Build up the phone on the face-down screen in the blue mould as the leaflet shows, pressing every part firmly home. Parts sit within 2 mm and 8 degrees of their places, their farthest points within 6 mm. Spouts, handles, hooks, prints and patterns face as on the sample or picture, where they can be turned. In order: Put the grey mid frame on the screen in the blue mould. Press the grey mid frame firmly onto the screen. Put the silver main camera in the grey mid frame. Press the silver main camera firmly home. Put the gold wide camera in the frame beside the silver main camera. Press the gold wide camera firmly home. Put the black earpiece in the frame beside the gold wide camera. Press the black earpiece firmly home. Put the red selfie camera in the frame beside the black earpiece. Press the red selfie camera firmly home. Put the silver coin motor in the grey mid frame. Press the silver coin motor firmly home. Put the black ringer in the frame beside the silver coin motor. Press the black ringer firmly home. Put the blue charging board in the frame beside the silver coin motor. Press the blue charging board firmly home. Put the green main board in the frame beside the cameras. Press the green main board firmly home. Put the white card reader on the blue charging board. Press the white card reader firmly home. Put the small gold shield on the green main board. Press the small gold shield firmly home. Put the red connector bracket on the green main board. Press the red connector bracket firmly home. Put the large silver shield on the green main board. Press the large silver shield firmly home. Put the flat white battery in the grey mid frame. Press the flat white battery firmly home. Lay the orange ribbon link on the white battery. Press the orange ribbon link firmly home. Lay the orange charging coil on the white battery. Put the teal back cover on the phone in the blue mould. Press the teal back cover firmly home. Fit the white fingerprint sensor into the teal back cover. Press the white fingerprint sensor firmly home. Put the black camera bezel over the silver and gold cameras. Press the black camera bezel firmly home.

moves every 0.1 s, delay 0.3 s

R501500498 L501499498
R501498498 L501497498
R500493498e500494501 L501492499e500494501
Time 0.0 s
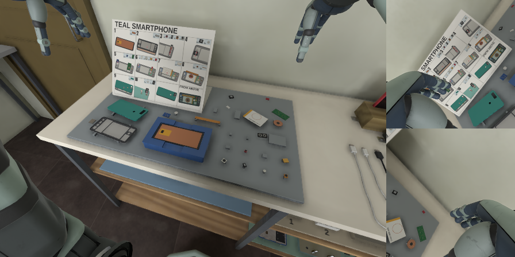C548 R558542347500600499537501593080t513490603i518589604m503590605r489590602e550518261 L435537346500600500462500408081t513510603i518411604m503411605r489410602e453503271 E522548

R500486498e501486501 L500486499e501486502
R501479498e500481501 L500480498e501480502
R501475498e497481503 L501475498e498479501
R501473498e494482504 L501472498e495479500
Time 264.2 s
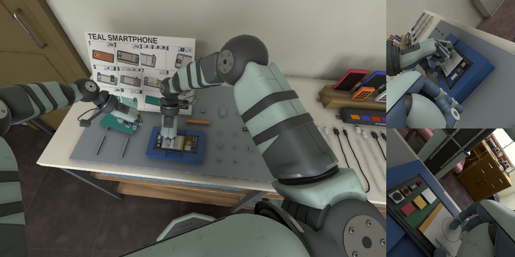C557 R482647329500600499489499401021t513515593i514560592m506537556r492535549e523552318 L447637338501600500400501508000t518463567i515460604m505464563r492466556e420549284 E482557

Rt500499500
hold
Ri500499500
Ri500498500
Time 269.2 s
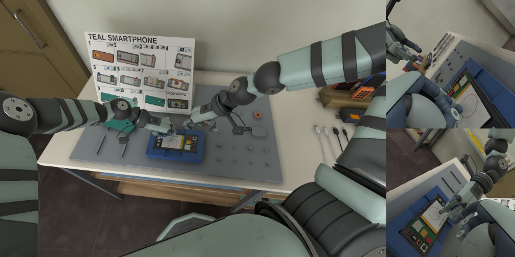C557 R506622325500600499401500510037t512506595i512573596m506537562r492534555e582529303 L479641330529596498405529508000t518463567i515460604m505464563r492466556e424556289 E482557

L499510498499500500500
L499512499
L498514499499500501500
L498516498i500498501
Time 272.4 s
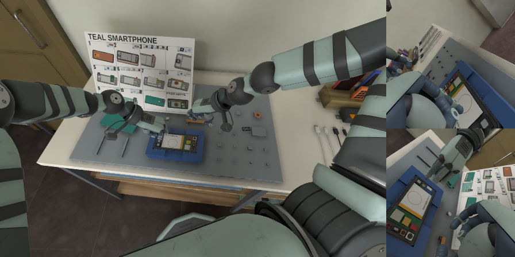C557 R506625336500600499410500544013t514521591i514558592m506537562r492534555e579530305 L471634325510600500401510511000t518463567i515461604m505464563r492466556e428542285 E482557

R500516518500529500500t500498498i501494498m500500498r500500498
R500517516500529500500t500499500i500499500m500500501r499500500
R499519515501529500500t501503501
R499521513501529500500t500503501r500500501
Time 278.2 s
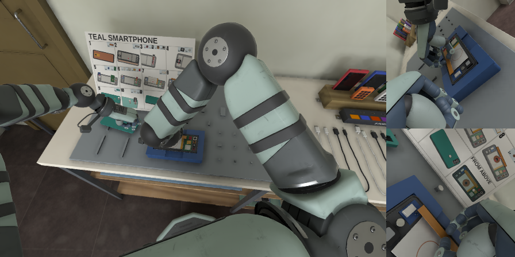C557 R483646333502600499512500599001t515529590i516548592m506537554r492535549e514543310 L446636337502600501400502491000t518463567i515461604m505464563r492466556e420545283 E482557

hold
R501500499501498500500
R501500499501497500500
R501501499500497500500
R502502500500499500500
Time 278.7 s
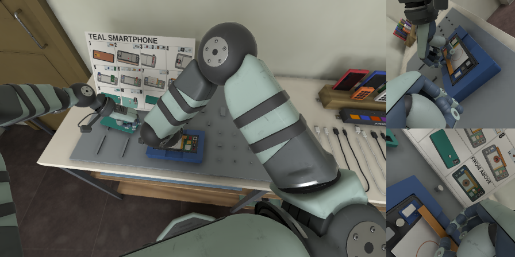C557 R483646333502600500512500599001t515529590i516548592m506537554r492535549e514542310 L446636337502600501400502491000t518463567i515461604m505464563r492466556e420545283 E482557

hold
R501501499
hold
hold
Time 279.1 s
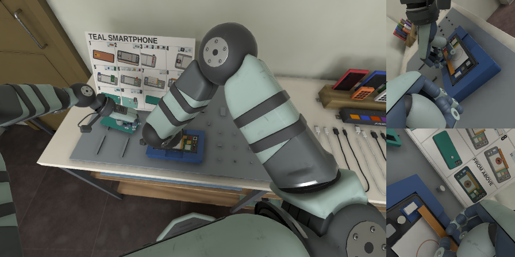C557 R483646334502600500508500600001t515529590i516548592m506537554r492535549e514543310 L446636337502600501400502491000t518463567i515461604m505464563r492466556e420545283 E482557

hold
Rt500502499i500498499
Rt500499500i500499500
Ri500501500
Rt500499500
Rt500498500i500502500
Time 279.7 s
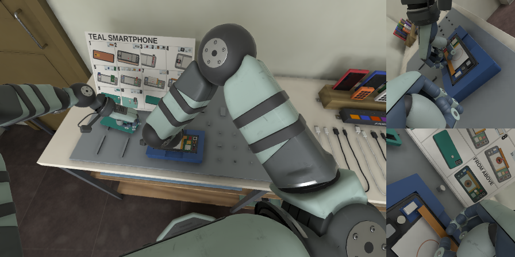C557 R483647333502600500509500600001t515529590i516548592m506537554r492535549e514543310 L446636337502600501400502491000t518463567i515461604m505464563r492466556e420545283 E482557

Rt500498500i500504500m500500502r500500502
Rt500499500i499503500m500499505r500499504
Rm500500505r500499505
Rm500500505r500499504
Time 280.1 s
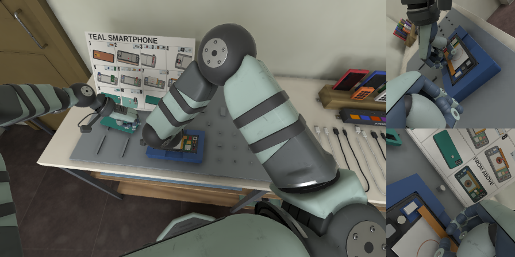C557 R483647333502600500509500600003t515527590i516549592m506537554r492535549e514543310 L446636337502600501400502491000t518463567i515461604m505464563r492466556e420545283 E482557

Rm500500504
Rm500500502r500500502
Rm500500501
Rm500500501
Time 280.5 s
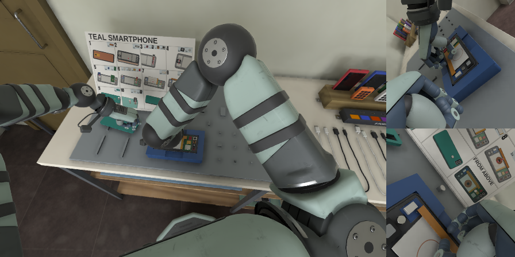C557 R483647333502600500509500600005t515526590i515552592m506537559r492534554e514543310 L446636337502600501400502491000t518463567i515461604m505464563r492466556e420545283 E482557

R500500499500502500500
R500499499501505499500
R500498499501505499500t500503500i501496500
Rt500505500i501495500
Ri501494500
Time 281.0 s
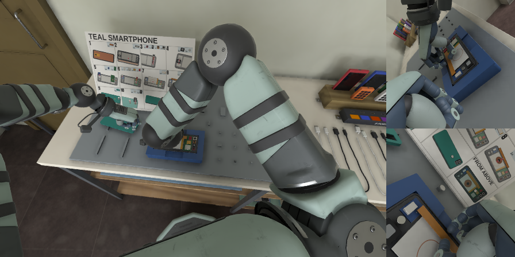C557 R483647333502600500510500600005t515526590i515552592m506537562r492534556e513543310 L446636337502600501400502491000t518463567i515461604m505464563r492466556e420545283 E482557

R501500499t500503500i501495499
Rt500503500i501495499
hold
Rt500504500i500498500
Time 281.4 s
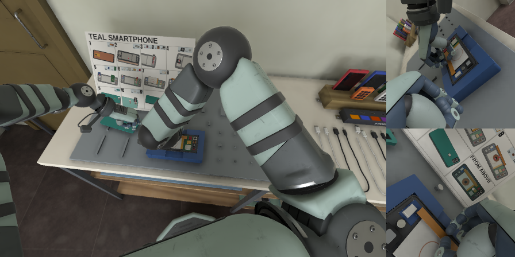C557 R483646333503600501514499599000t515530590i516547592m506537562r492534556e512544310 L446636337502600501400502491000t518463567i515461604m505464563r492466556e420545283 E482557

Rt500504500
Rt500500499
Rt500503498i500496498m500500498r500500498
Rm500500497
Rr500500497
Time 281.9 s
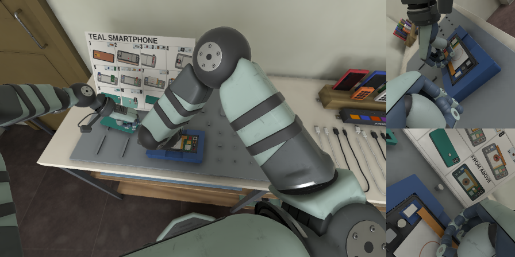C557 R483646333503600501514499599000t515533591i516543592m506537562r492534555e512544310 L446636337502600501400502491000t518463567i515461604m505464563r492466556e420545283 E482557

R501499499m500500497
Rr500500498
Rm500500497r500500498
hold
R500499499r500501498
Rt501502499r500501499
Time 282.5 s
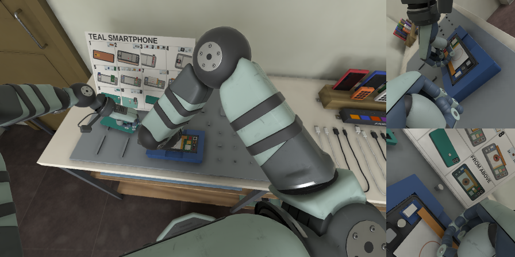C557 R483646333503600501514499599000t514533590i516542591m506537557r492534552e512544309 L446636337502600501400502491000t518463567i515461604m505464563r492466556e420545283 E482557

hold
Ri501498499m500500501
Rr500500501
hold
R501499499500499500500
hold
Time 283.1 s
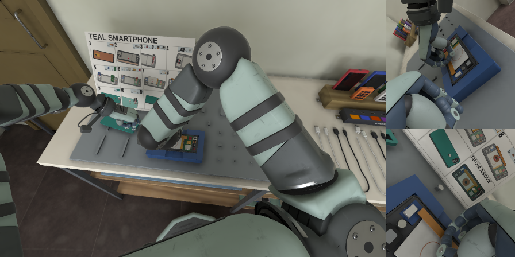C557 R483646333503600501514499599000t515533591i516542591m506537556r492535550e512544309 L446636337502600501400502491000t518463567i515461604m505464563r492466556e420545283 E482557

Rt500502499
R501500499500499500500
Ri500499499
hold
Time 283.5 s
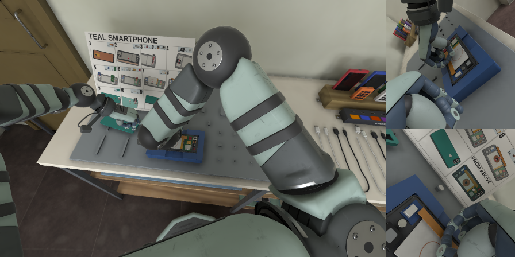C557 R483646333503600501513499599000t515533591i517542592m506537557r492535551e512543309 L446636337502600501400502491000t518463567i515461604m505464563r492466556e420545283 E482557

Rt500501499
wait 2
Rt500499499i499501499m500500501r500500501
Rt500495500i499506500m500500504r500499503
Rt500493500i498510500m499500505r500499504
Ri499509501
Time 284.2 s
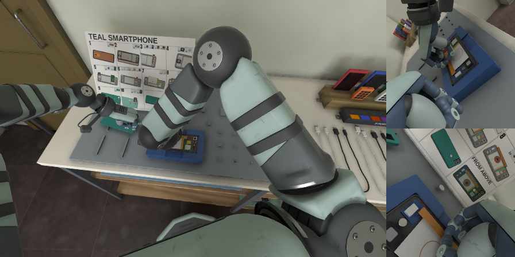C557 R483646333503600501512499599000t514533590i517543591m506537557r492535551e512543309 L446636337502600501400502491000t518463567i515461604m505464563r492466556e420545283 E482557

Rm500500502r500500502
hold
hold
R501495500
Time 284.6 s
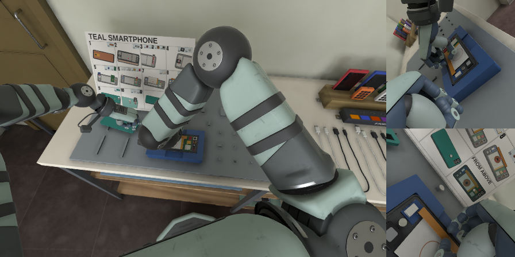C557 R483646333503600501512499599005t514527590i515552592m505537562r492534555e512543309 L446636337502600501400502491000t518463567i515461604m505464563r492466556e420545283 E482557

R504491501500499501500i499499500 L503499499
R513491503500496501500 L508496499500500499500
R523492506500492500500t500498501i499502500 L517493498500500497500
R534494511500489500500t500495501i500505500 L529493497501500494500
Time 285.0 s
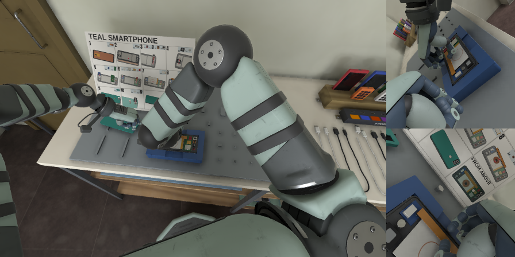C557 R483645333503600501512499599006t514526590i515553592m505537562r492534555e512543309 L446636337502600501400502491000t518463567i515461604m505464563r492466556e420545283 E482557

R542496514500485500500t499492500i499508499 L539496497501500492500
R546497515500483500500t499491501i499509500 L547501497501500490500
R546498515500482501500t499494500i499506500 L551505496501500488500
R544499514499482500500e584503507 L548509495501500489500
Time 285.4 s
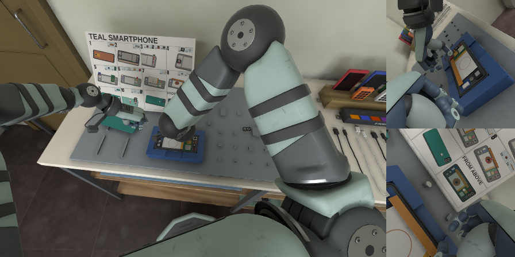C557 R494642337503600501499499600011t514523591i514556592m506537562r492534555e523538312 L455634336508600501401508491000t518463567i515461604m505464563r492466556e421544283 E482557

R543500514499481500500e586509499 L540511495501500491500
R542500514500481500500e582513490 L528512496501500493500
R540500513500481500500 L516512498501500495500
R538501512500481500500 L506508498
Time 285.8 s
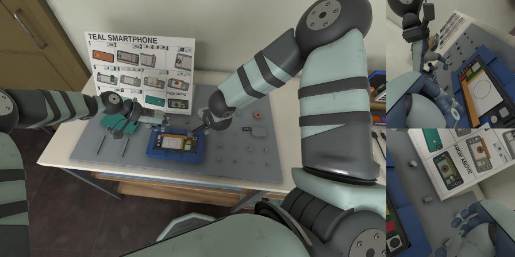C557 R512642344502600500473501596022t513515591i513563592m506537562r492534555e553536317 L475637335523597502403523491000t518463567i515461604m505464563r492466556e424548286 E482557

R537501513500480500500
R538502513500480500500
R538502513501481500500
R540503513501481500500
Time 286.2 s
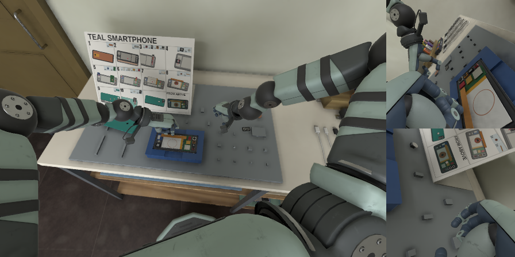C557 R529643350501600500447501585022t513515591i513563592m506537562r492534555e584541310 L482641334529596503405529492000t518463567i515461604m505464563r492466556e425554289 E482557

R541504513500481500500
R542505514500481500500e510513496
R543506514500481500500
R542508513500483499500
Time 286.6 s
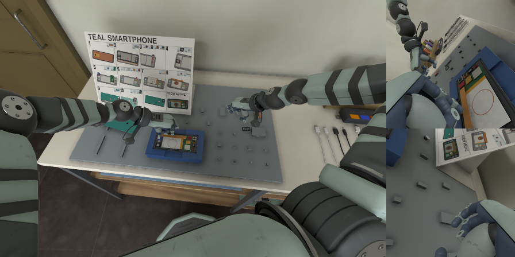C557 R546644356500600500425500567022t513515591i513563592m506537562r492534555e598547301 L481641334529596503405529492000t518463567i515461604m505464563r492466556e425554289 E482557

R539510512500485499500
R527511508500489500500
R517511504500492500500
R508506501
